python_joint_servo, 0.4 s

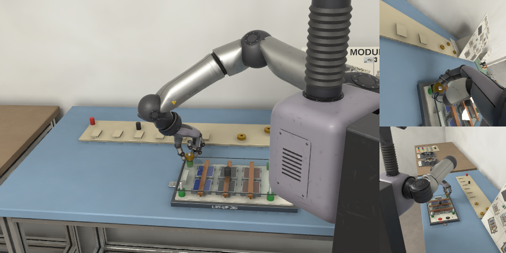R joints 104 6 54 77 104 99 -15, 489 -53 54, -1 -3 -100, -22 -97 3, 19, tips 11 22 104, 20 53 105, 6 55 105, -9 35 48. Torso joints 793. Base. Camera -361 642 694, 69 -57 -45, -65 -75 -5
arm.servo_j([1.820, 0.103, 0.943, 1.349, 1.810, 1.723, -0.255])
arm.gripper.move(0.019)
arm.move_thumb(0.011, 0.022, 0.104)
arm.move_index(0.020, 0.053, 0.105)
arm.move_middle(0.006, 0.055, 0.105)
arm.move_ring(-0.009, 0.035, 0.048)
torso.move(0.793)
base.move(0.000, 0.000, 0.000)

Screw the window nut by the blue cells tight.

arm.servo_j([1.663, 0.129, 1.027, 0.905, 2.276, 1.844, 0.425])
arm.gripper.move(0.004)
arm.move_thumb(0.015, 0.044, 0.097)
arm.move_index(0.018, 0.043, 0.102)
arm.move_middle(0.005, 0.045, 0.101)
arm.move_ring(-0.009, 0.035, 0.047)
